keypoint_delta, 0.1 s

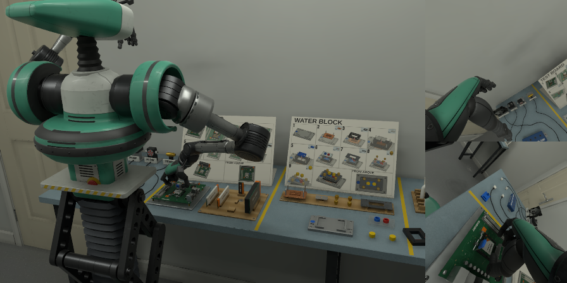R -178 683 1404, 9 96 26, -93 -1 36, 26, tips 16 19 107, 17 75 108, 6 44 69, -10 41 62, -21 40 55. L -360 134 1641, 0 100 0, -33 0 -94, 96, tips 15 12 123, 21 -106 124, 4 -106 125, -13 -107 122, -28 -104 102. Base. Camera 735, -2 33 94, 100 5 0

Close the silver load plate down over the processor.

R505474511493502491502503488t500500500i500500500m500499503r500501502l501499502 L500500500 B500500500
